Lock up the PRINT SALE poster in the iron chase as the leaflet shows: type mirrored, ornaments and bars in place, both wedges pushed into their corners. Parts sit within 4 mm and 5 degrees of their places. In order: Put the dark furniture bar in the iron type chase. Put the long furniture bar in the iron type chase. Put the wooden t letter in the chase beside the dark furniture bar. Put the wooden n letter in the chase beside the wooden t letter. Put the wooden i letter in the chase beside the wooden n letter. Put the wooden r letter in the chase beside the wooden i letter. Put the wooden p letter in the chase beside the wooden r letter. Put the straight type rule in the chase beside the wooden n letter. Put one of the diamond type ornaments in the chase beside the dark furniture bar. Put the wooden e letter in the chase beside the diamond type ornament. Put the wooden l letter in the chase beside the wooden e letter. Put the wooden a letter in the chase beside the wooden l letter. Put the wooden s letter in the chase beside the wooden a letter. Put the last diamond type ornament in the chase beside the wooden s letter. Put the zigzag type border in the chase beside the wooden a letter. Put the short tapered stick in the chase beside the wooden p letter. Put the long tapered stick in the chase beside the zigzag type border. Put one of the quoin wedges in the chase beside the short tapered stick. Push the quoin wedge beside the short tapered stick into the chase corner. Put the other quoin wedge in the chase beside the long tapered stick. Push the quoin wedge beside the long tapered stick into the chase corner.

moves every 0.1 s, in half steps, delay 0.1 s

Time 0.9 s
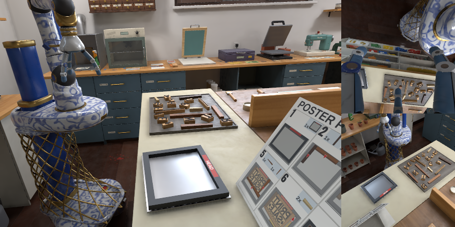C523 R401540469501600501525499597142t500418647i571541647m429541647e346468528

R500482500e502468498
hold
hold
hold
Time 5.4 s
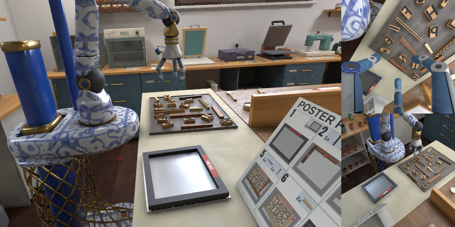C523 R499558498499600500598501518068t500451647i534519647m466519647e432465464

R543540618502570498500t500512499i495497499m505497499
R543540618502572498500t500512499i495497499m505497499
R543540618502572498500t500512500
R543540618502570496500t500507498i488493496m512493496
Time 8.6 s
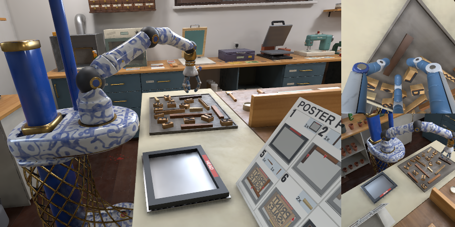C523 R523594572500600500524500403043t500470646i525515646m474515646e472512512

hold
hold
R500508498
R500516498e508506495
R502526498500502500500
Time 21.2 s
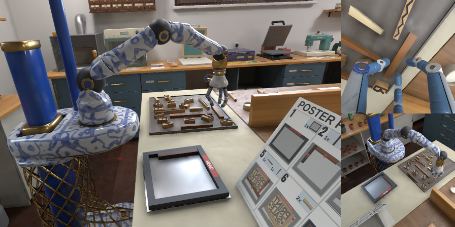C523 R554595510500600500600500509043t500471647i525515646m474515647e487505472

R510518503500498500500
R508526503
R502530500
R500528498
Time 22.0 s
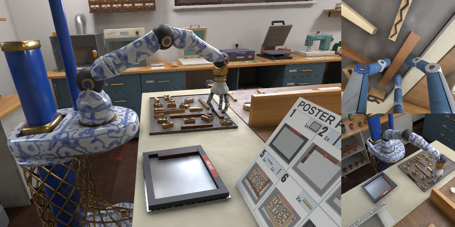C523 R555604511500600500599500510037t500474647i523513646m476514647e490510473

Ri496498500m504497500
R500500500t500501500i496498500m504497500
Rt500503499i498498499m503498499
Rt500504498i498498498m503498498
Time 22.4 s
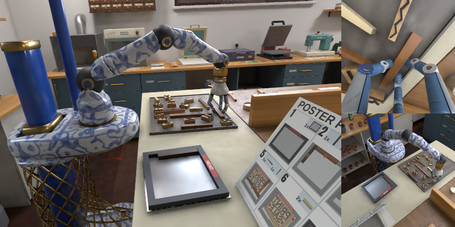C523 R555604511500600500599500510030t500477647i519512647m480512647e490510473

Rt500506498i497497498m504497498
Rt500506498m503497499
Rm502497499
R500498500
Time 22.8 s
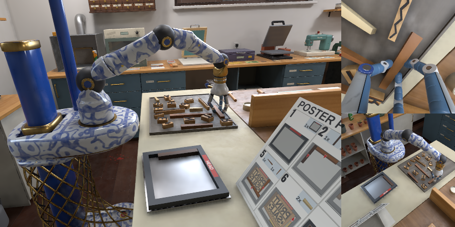C523 R555604511500600500599500510027t500478647i518512646m482512646e490510473

R500490500
R500478500
R500466498
R498462496500502500500
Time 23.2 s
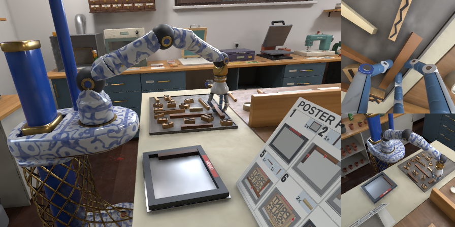C523 R555601511500600500599500510027t500478647i518512646m482512646e489508473

R494468487500510500500i499497499m501496499
R491476473500520500500e489474477
R482482452500536500500
R474486432500552502500
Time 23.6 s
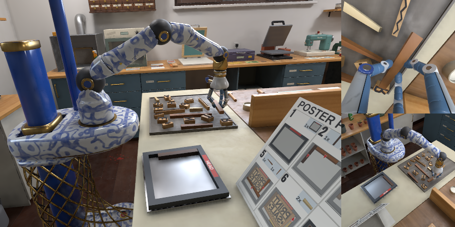C523 R554595507501600500600499499027t500478647i518512646m481511646e486502469

R466488411502568502500
R462492394500580500500
R459494384500584500500
R457496384500586500500
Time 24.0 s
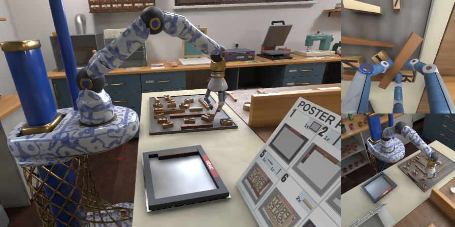C523 R546593487501600500586499449027t500478647i518512646m481511646e478490461

R457498384500586502500
R457498386500586502500
R459496386500586502500i500496500m501497499
R459496384498586502500
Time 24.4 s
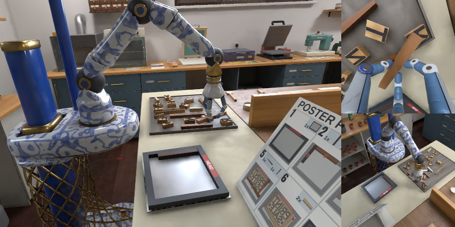C523 R537593462501600501538500407027t500478647i518512646m481511646e470483455

R457498384498586502500
R457498386500586500500e477488470
R457496386500586500500e478490468
R457498384498584500500e485494472
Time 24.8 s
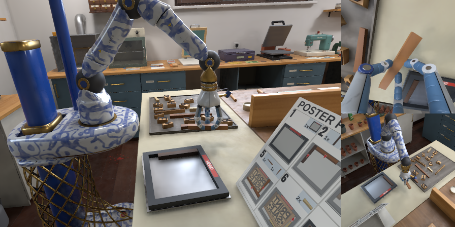C523 R529592437500600501474501403027t500478647i519511646m481511646e464480448

R459498386498584502500
R459498386498586502500
R459498390498582500500
R463502400498576500500
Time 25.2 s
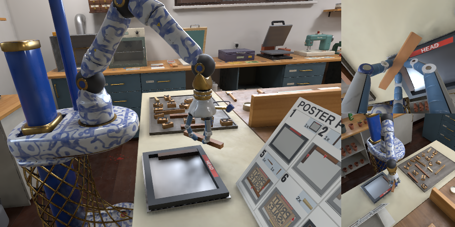C523 R520592412500600501422500438027t500478647i519511646m481511646e463480443

R469506417500562500500
R477508436500548500500
R485512457498532500500
R492516479498516500500
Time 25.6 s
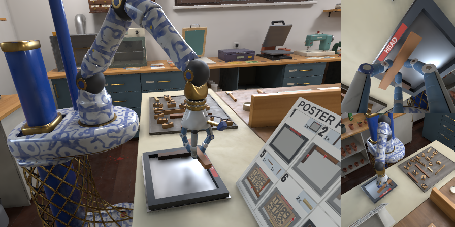C523 R514594396500600501403500476027t500478647i519511646m481511646e465483438

R497510490498506500500
hold
hold
hold
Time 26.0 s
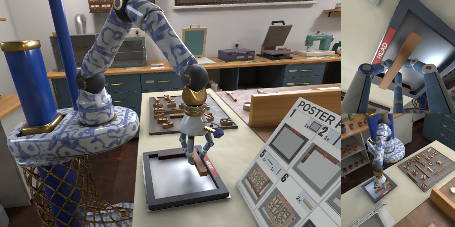C523 R513595394500600500402500481027t500478647i519511646m481511646e465484437

hold
R502506502498502498500
R504514502
R502522502498502500500
R502526500
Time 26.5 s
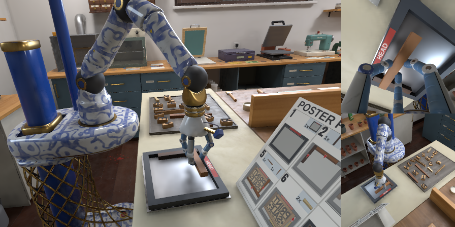C523 R514597394500600499402500482027t500478647i519511646m481511646e467485437

R500528502
R500528502
R498522502
R498512502t500504499i499498500m500498500
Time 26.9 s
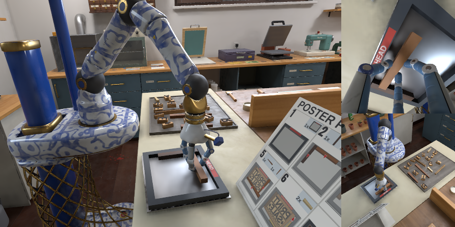C523 R514604394500600499402500482027t500478647i519511646m481511646e469487436

Rt500501500i500499500m500499500
R500500502t500499500i501500500m499500500
Rt500499500i501501500m499501500
Rt500498500i502501500m498501500
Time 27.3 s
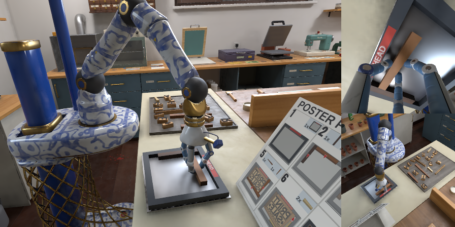C523 R514605395500600499402500482029t500477647i519512647m481512646e469487436

Rt500498500i503501500m497501500
Rt500496500i504502500m496502500
Ri503501500m497501500
Rt500498499
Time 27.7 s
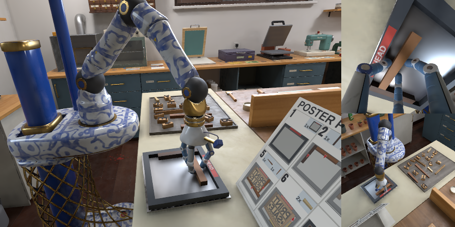C523 R514605395500600499402500482036t500473647i522513647m478513646e469487436

hold
Rm499500500
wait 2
R498500500503500488500
R496498498507500473500
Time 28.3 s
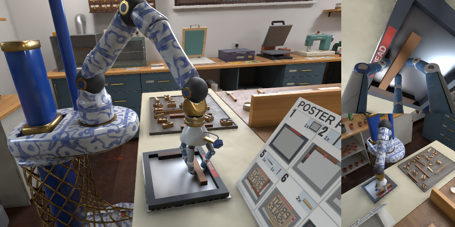C523 R514605395503600499402503482038t500473646i524513647m476514646e468487436

R492496499508498465500
R492496499510498461500
R494496499508500463500
R496496496507500469500
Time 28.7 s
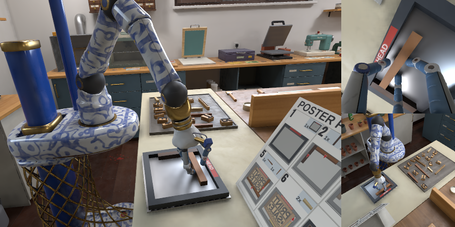C523 R513604395529596505406529483039t500472646i524513647m476514646e455482426

R500496500504500481500
R508496501503500492500
R517498504
R521500504
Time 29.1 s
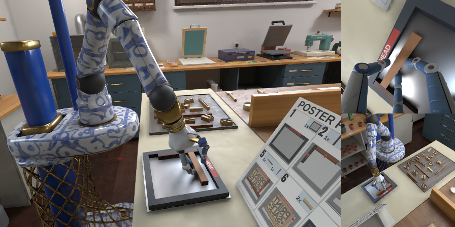C523 R515603395537593507409537483039t500472646i524513647m476514646e451482422

R521500504e508506497
R521500504
R514500502
hold
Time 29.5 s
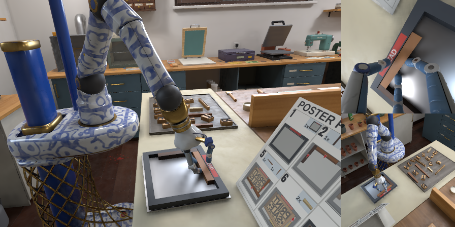C523 R519603396537593507409537483039t500472646i524514647m476514646e453483421

R498496500
R494494499
R494494499
R496498498
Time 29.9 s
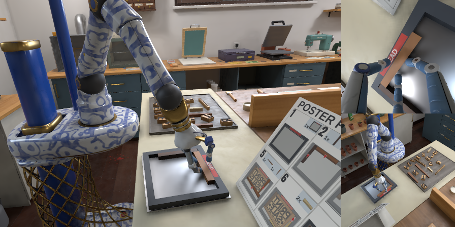C523 R518602396537593507409538483039t500472646i524514647m476514646e452482422

hold
hold
R500492500
R500482500
R500474500
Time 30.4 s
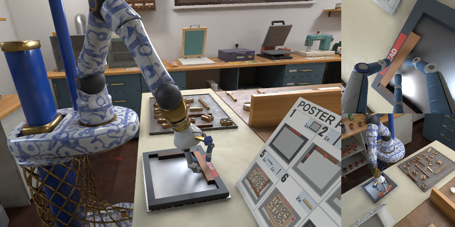C523 R518601395537593507409538483039t500472646i524514647m476514646e452481423

R500468502498498500500t500497500i503502500m497501500
R502470514496494502500t500491500i508505500m492504500
R505476528494488505500t500486500i512507500m488507500
R510482549489478507500i510506500m490506500
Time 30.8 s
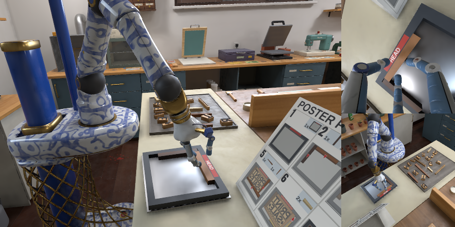C523 R518595397536593506409536480050t500467646i528516647m472516646e451478428

R516484569483468510500
R520486592479458514500
R522490608478450519500t500499500
R523492616478446521500
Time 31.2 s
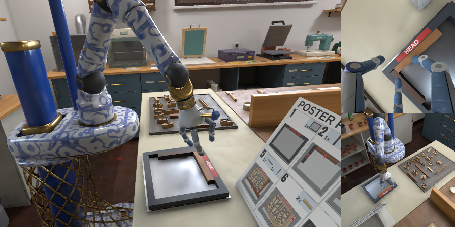C523 R521592414527596502415525453068t500458646i536521647m464521646e454475442

R525492618480446522500
R525494616482446522500e524506556
R525494616485444524500
R523494616487444526500
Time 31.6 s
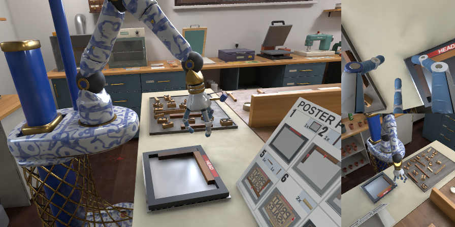C523 R525591438511599496439504420068t500458646i536521647m463521646e459476455

R523494618489444525500
R523496616491444525500
R523496614493446525500
R523496612497448527500
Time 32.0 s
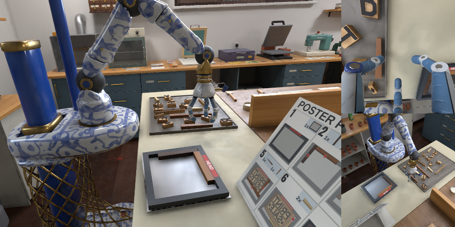C523 R530590463496599489478488403068t500458646i536521647m463521646e468482465

R522500604499452526500
R518504585500460520500
R513508565502470516500
R507512542501480510500
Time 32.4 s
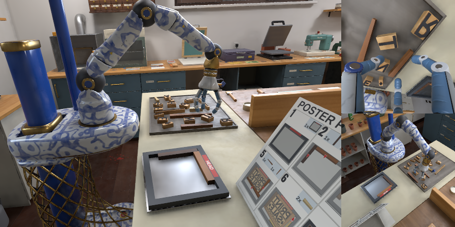C523 R533590484484597484513486402068t500458646i536521647m463521646e476491473

R504516522501490506500
R503510510500496502500
hold
hold
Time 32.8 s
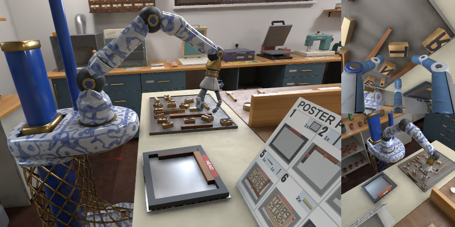C523 R534592488481597483521487403068t500458646i536521647m463521646e479494475

hold
R498508498
R498516496
R498526498e509510493
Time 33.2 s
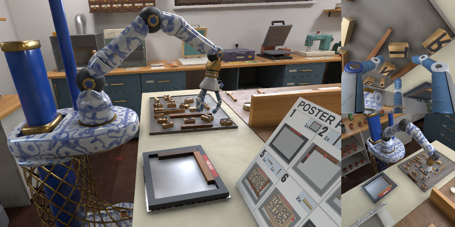C523 R534594488481597483521487403068t500458646i536521647m463521646e479494475

R500530500
R500528500
R500524500t500503500i497498500m502499500
R500520500t500508500i493496500m507496500
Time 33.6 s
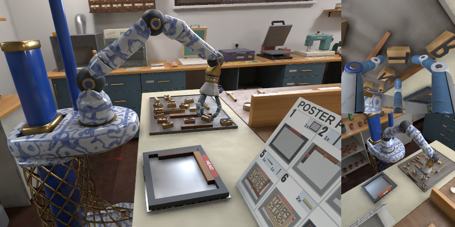C523 R534600488481597483521487403067t500458646i536521647m464521646e481497474

R500512498t500512500i489494500m510494500
Rt500512500i490494500m510494500
R500502500t500500499i498498499m501500500
R500502500t500500499i498496498m499501499
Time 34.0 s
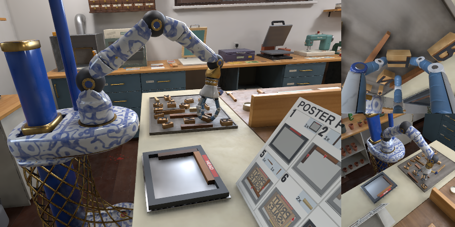C523 R534601488481597483521487403051t500466647i530520648m473515647e482497474

Ri498495498
hold
Ri499496499
hold
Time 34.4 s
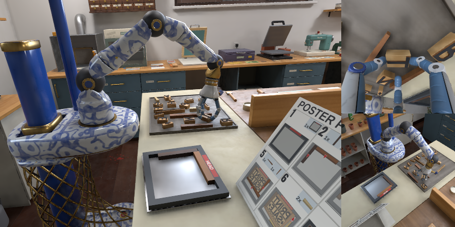C523 R534602488481597483521487403054t500464646i530518646m471517646e482497474

hold
R500490500
R500478500
R500468500
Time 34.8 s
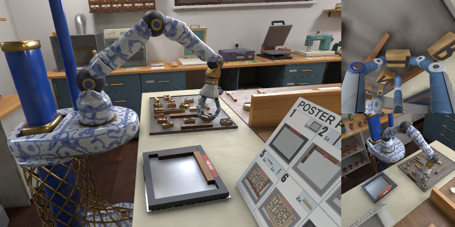C523 R534600488481597483521487403054t500463647i531518646m471517646e481496474

R498462498
R494468487500496500500
R489476471502490500500
R480482448502482500500
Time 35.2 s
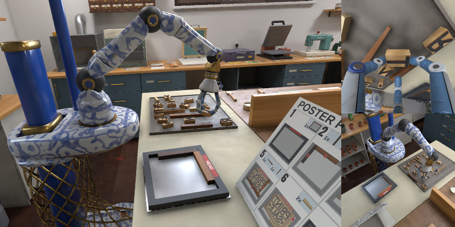C523 R533593485482597483524487404054t500463647i531518646m471517646e478492472

R472484429502474500500
R463488406502466500500
R457492388502460500500
R454494378502458500500
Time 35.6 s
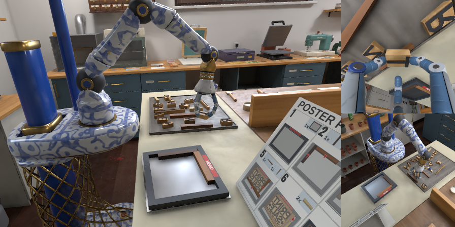C523 R526591465487597481546489412054t500463647i531518646m471517646e469483463

R452496379500458500500
R452496381500458500500
R454496380500456500500
R454496378498456500500
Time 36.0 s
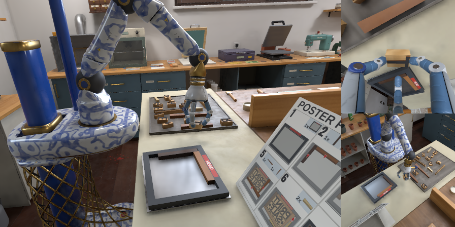C523 R516590439495598479572489431054t500463647i531518646m471517646e458475453

R452496381496458500500e457480455
R455498384496460500500
R458500392496462500500
R466504413496468500500
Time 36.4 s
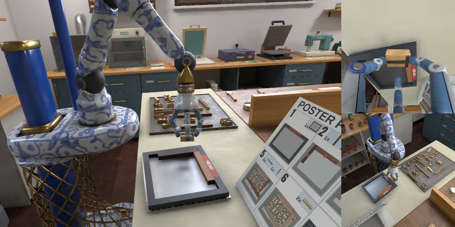C523 R507590414502597476589487456054t500463647i531518646m471517646e450472444

R475508434496476500500
R483512456496484500500
R491514475498492500500
R495510491
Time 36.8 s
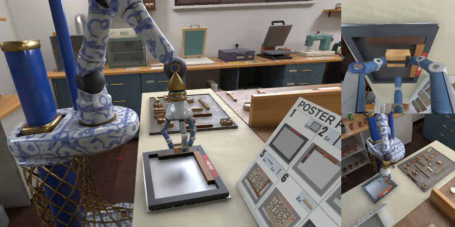C523 R503592404505597475594487468054t500463647i531518646m471517646e448472440

hold
hold
hold
R500506502500498500500
